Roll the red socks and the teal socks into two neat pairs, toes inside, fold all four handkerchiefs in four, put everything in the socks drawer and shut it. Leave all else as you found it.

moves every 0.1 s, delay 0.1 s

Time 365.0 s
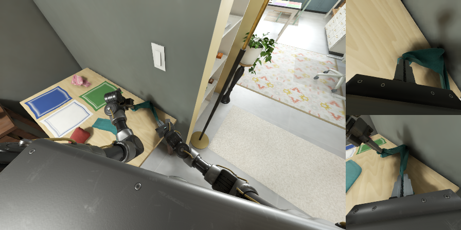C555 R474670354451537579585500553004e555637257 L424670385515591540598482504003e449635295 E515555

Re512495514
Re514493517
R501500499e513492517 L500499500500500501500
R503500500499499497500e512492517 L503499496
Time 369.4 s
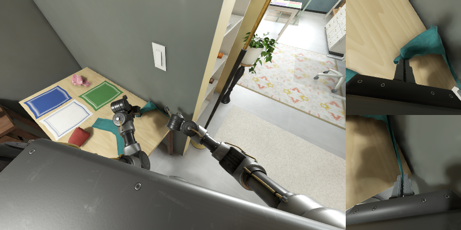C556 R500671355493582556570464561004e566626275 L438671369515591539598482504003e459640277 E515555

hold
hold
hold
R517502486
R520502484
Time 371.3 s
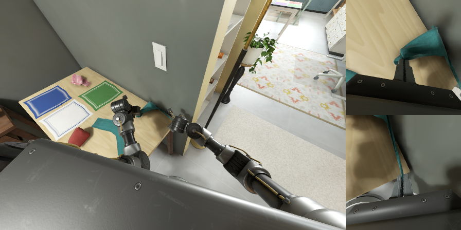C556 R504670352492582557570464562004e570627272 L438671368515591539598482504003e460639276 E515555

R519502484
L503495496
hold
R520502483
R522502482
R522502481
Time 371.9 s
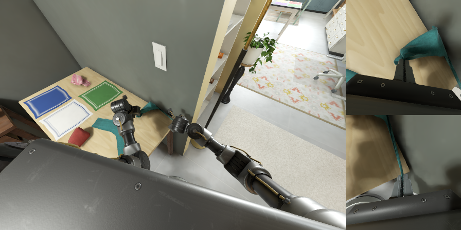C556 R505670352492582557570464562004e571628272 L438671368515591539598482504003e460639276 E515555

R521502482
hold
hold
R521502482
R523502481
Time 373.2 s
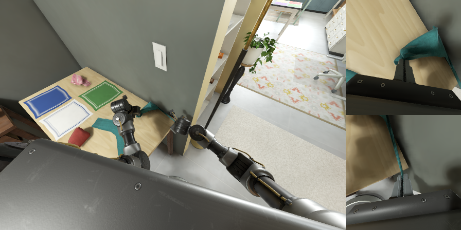C556 R507670350491582557570464562004e574629270 L438671368515591539598482504003e460639276 E515555

hold
hold
R523502482
R525502480
hold
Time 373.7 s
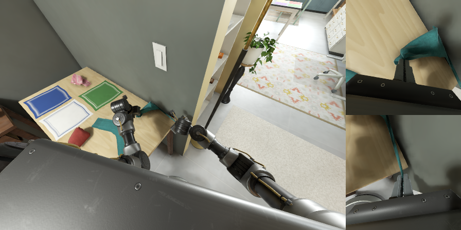C556 R508670349491582557570464562004e575629269 L438671368515591539598482504003e460639276 E515555

hold
hold
L504495496
hold
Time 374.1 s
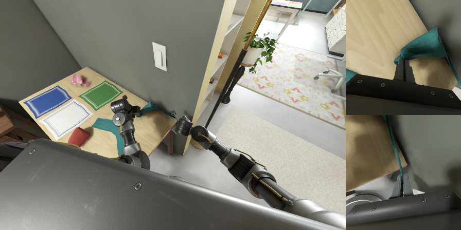C556 R509671349492582557570464562004e575629269 L438671368515591539598482504003e460639276 E515555

R521502482
R523502481
R523502481
R521502482
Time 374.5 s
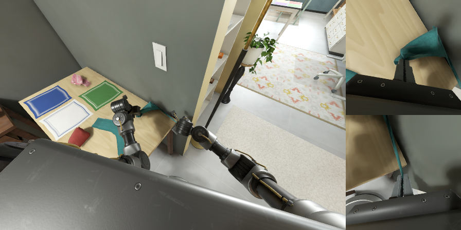C556 R509671348492582557570464562004e576630268 L438671368515591539598482504003e460639276 E515555

hold
R504497496501500501500
hold
hold
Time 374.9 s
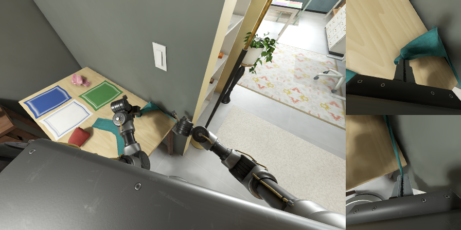C556 R507670351489580559570465562004e575629270 L438671369515591539598482504003e460639276 E515555

hold
L501497497
R512501489
R512500489e505498502
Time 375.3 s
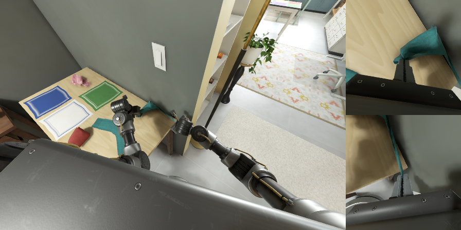C556 R507670350488580559570465562004e575629270 L438671369515591539598482504003e460639277 E515555

Re509492510
Re511488515
Re510486516
Re508484517
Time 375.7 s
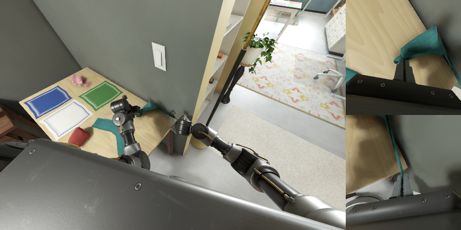C556 R507669351488580559571465561004e579622278 L438670369515591539598482504003e459639277 E515555

Re507483517
Re505481518 L503497497
Re503480519
R505502491497502496500e491487514
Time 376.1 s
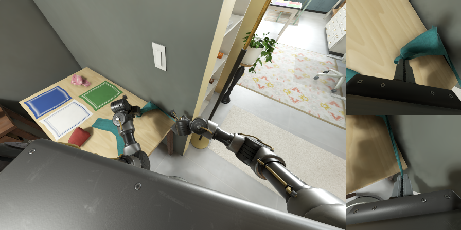C556 R507670351489580559571465561004e581612288 L438671369515591539598482504003e459640277 E515555

R496503494495502495500e476498506
R488503496495503494500e467503502
R485503497496503494500e464502502
R482502499496503495500e464499503
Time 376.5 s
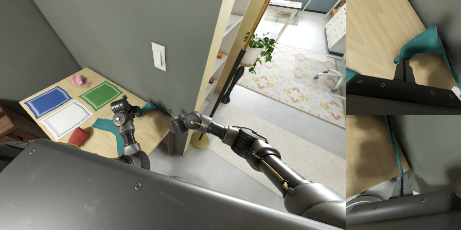C556 R502670352493582556570464561004e573611291 L438671369515591540598482504003e459640277 E515555

R480502501496502496500
R485502501497506500500 L500499499
R492501498498511504500
R496500497499514507500
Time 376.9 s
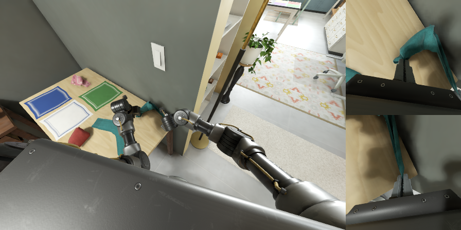C555 R494672354499585553574465558004e558611292 L437670369515591540598482504003e459640278 E515555

R497499497500515508500
R497500497499515508500
R497500497499515508500
R497500497499515508500
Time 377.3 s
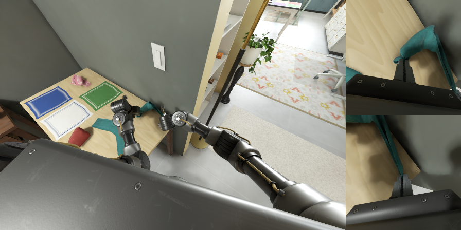C555 R492672353501586552587475541004e555614289 L437670369515591540598482504003e458640278 E515555

R498500497500515508500
R498499497500515508500 L501499500
R498499497499515508500
R498499497499515508500
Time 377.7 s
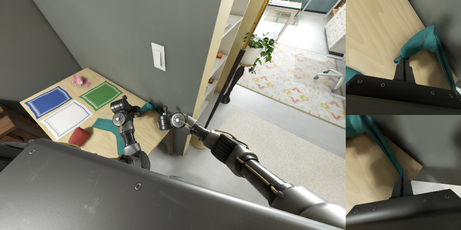C555 R491672353502586551596485522004e553616287 L437670369515591540598482503003e458640278 E515555

R498500497500515508500 L501499500
R500500500500516509500
R503500503499517509500 L501499499
R505500505499517509500
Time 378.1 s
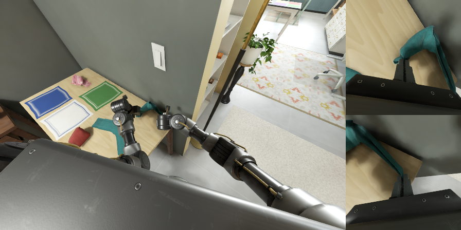C555 R490672353502587550600497501004e552618284 L438670370515591540598482503003e458640278 E515555

R506500505499517509500
R506500506499517509500
R506500506499517509500
R506501506499517509500
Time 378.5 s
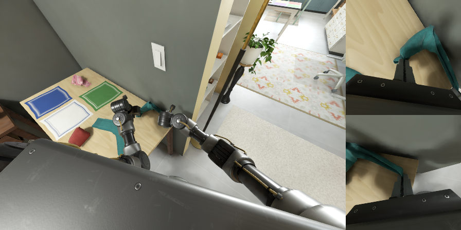C555 R492672356502588548597510478004e551620283 L438670369515591540598482504003e458640278 E515555

R506501505499518509500e498501499
R506500505499518509500e499499501
R507500506499517509500e499498502
R507500506498517509500e499497502
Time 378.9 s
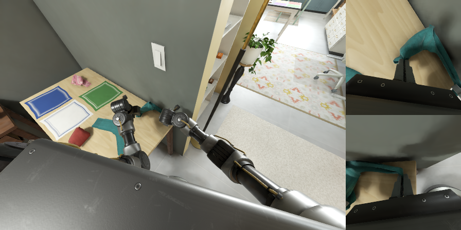C555 R494672358502589546587521455004e551619283 L438670369515591540598482504003e458640278 E515555

R506500506499517509500e499497503
R505500504499512506500e500498502
hold
hold
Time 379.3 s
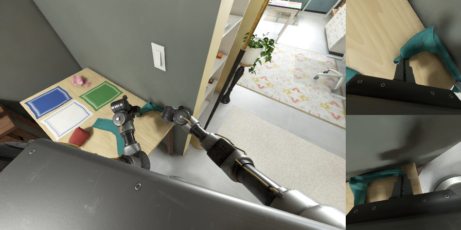C555 R496672361501590544575529440004e550619284 L438670369515591540598482504003e458640278 E515555

R502500499500502500500
hold
hold
hold
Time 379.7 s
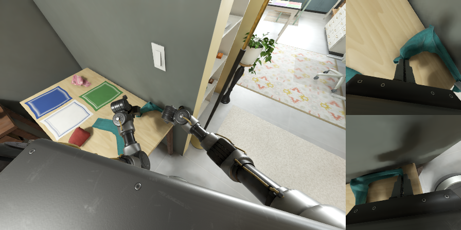C555 R496672361501590544574529440004e550619284 L438670369515591540598482504003e458640278 E515555

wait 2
L499504499e497502498
L498508498e498502497
L497510497e501501497
L497509497500500500510e502500498
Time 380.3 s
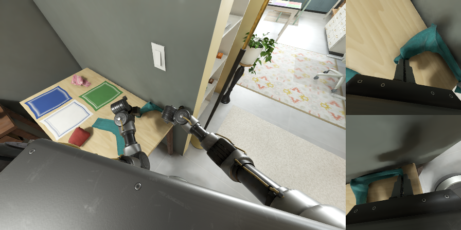C555 R496672361501590544574529440004e550619284 L437673369515591540598482504003e458640277 E515555

R501500498 L498506498500500500509
L500502499
hold
L500499499500500500511
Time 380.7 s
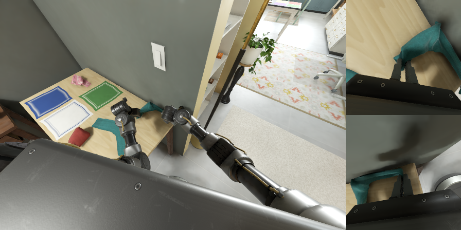C555 R495672361501590544574529440004e550619284 L436675368515591540598482504012e459640277 E515555

hold
hold
hold
L500500500500500500512
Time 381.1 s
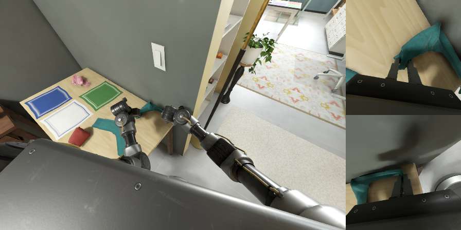C555 R495672361501590544574529440004e550619284 L436674368515591540598482504023e459640277 E515555

hold
L501498500500501501513
L501491501499507503500
L501484501497514505512
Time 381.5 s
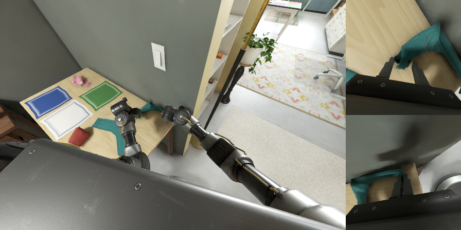C555 R495672361501590544574529440004e550619284 L436673369515591538599484500048e457640277 E515555

L502480502496517506500
L503482503496517507508
L505488507496516506500
L509495511496515505507
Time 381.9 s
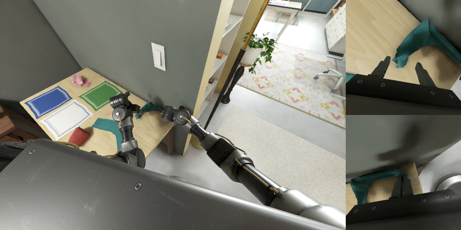C555 R496672361501590544574529440004e550619284 L437666370515594530597492477068e452639284 E515555

L511499514496514505500
L511500515496514505508
L510499514496515505500
L510499514497515505507
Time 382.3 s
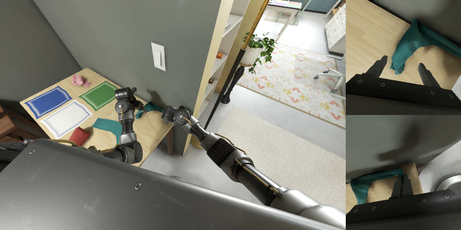C555 R495672361501590544574529440004e550619284 L442666376513597521590497457083e448636292 E515555

L510499514497514505500
L510499513497513504500
L507499509498509503500
L503499503499503501500
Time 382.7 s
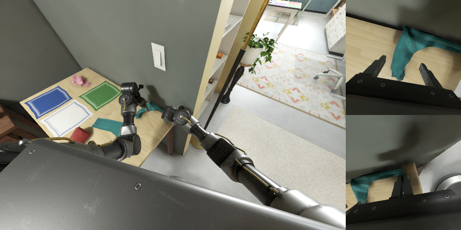C555 R495672361501590544574529440004e550619284 L445666382510598514581500441090e446633299 E515555

hold
hold
hold
hold
hold
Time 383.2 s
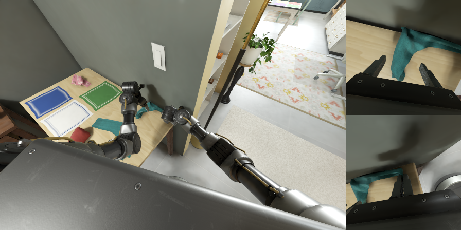C555 R495672361501590544574529440004e550619284 L445666382510598514581500441090e446633300 E515555

L500500499
hold
L499500499
hold
hold
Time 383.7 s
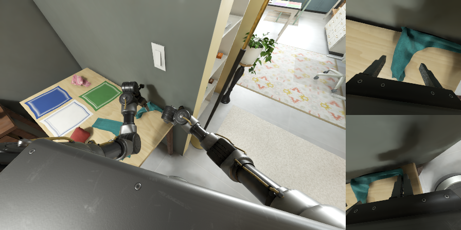C555 R495672361501590544574529440004e550619284 L445666382510598514581500441090e446633299 E515555

L501499500
L501503500500500500497
L500509500
L499515500
L499517501
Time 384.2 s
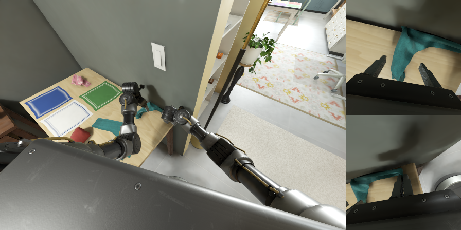C555 R495672361501590544574529440004e550619284 L445668382510598514581500441087e446633299 E515555

L500517501500500500495
L500516501
L500512500
hold
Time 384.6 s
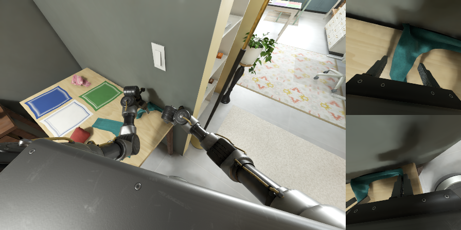C555 R495672361501590544574529440004e550619284 L445676383510599514581500441082e445633298 E515555

L501501500
hold
L501500500500500500488
hold
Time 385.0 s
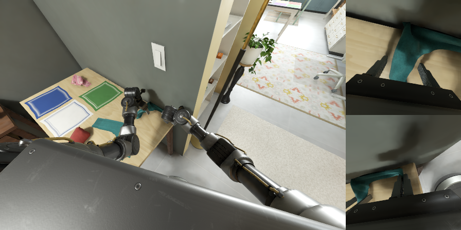C555 R495672361501590544574529440004e550619284 L445677383510599514581500441082e445633298 E515555

R502500499
L501500499
L501500499500500500488
hold
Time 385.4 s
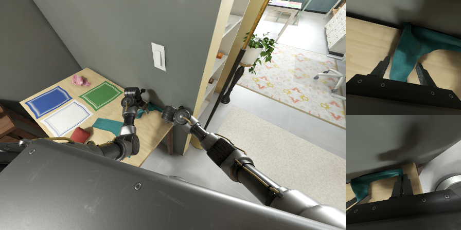C555 R496672361501590544574529440004e550619284 L445677383510599514581500441058e445634298 E515555

hold
hold
L501500499500500500490
L501500499500500500490
L501500500500500500497
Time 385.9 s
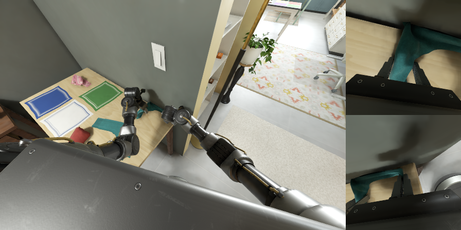C555 R496672361501590544574529440004e550619284 L445677383510599514581500441048e445634298 E515555

hold
hold
L500500500
L500500500500500500490
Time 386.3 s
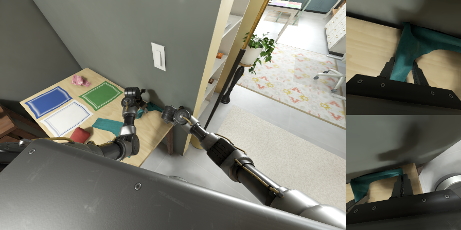C555 R496672361501590544574529440004e550619284 L445677383510599514581500441045e445634298 E515555

hold
L500500499500500500497
hold
hold
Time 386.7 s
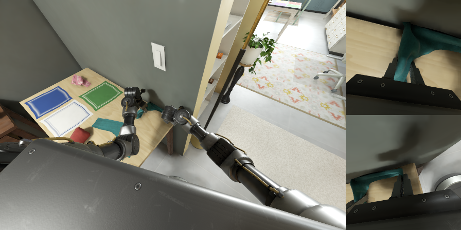C555 R496672361501590544574529440004e550619284 L445677383510599514581500441033e445634298 E515555

hold
L500500499500500500490
hold
L500500499500500500497
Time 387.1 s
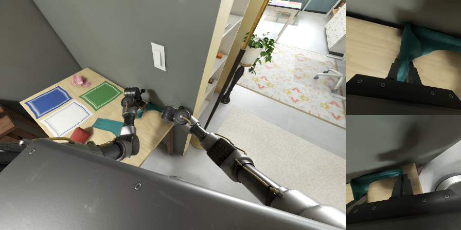C555 R496672361501590544574529440004e550619284 L444677383510599514581500441023e445634298 E515555

hold
hold
L501500500
L501500500500500500490
hold
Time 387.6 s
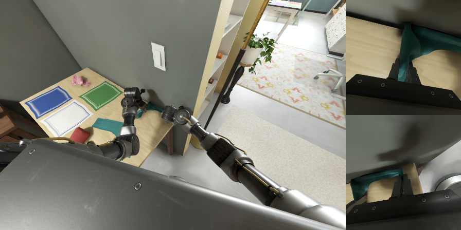C555 R496672361501590544574529440004e550619284 L445677383510599514581500441010e445634298 E515555

hold
hold
L501500500500500500495
L501500500500500500495
hold
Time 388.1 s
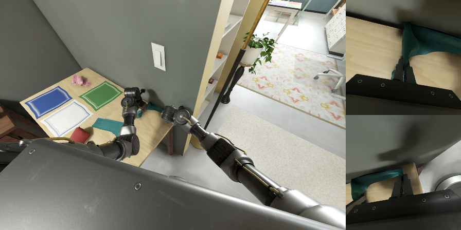C555 R496672361501590544574529440004e550619284 L445677383510599514581500441004e445634298 E515555

hold
hold
L501500500501500500490
hold
hold
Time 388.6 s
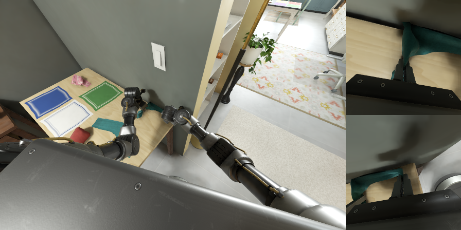C555 R496672361501590544574529440004e550619284 L445677383510598515581500441004e445634298 E515555

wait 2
L500499500
L500497500
L500494499
L500494499
L500495499
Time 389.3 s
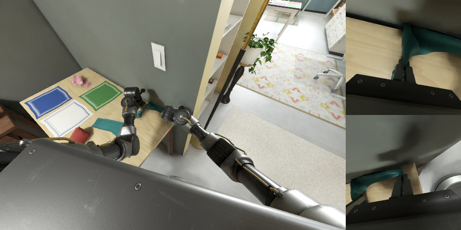C555 R496672361501590544574529440004e550619284 L445676382510598515581500441004e445634298 E515555

hold
hold
hold
hold
R503500499 L502499500 B500500502
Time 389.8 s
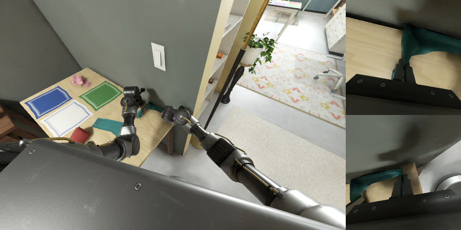C555 R496672361501590544574529440004e550619284 L445675382510598515581500441004e445634298 E515555

R505500499 L504499501500501500500 B500500505
R506500499500502500500 L505500501 B500500508
R507500499 L506500502500501500500 B500500512
R509500498500503500500 L509499502500502500500 B500500515
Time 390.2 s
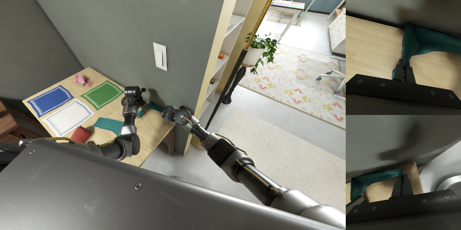C555 R497672361501590544574529439004e551619283 L446675383510598514580500440004e445633299 E515555

R511500498499503500500 L511499503500502500500 B500500517
R514500499499504500500 L515499504500502500500 B500500519
R517499499500504500500 L518499504500503500500 B500500521
R519499499500504500500 L520500504500504500500 B500500522
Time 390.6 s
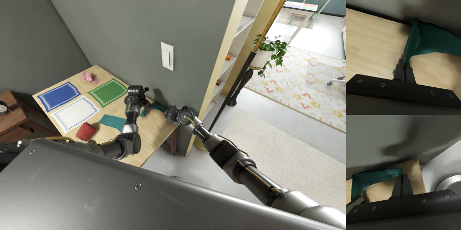C555 R502672361503590544571529436004e554621282 L452675385511598514578500438004e447632300 E515555

R520500498500504499500 L522500504500504500500 B500500522
R520500497500505500500 L523499504500504500500 B500500521
R520500497500505500500 L523499504500504500500 B500500521
R520500497500505500500 L522500503499504500500 B500500519
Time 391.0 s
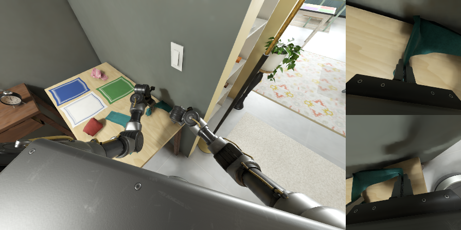C555 R510672360505590543567529432004e558623280 L461675387511598514575501433004e450631303 E515555

R519499497500504500500 L522500503499504500500 B500500517
R518500497500504500500 L520499502500503500500 B500500514
R516500497500504499500 L518500501500503500500 B500500511
R515499497500504499500 L516499501500503500500 B500500507
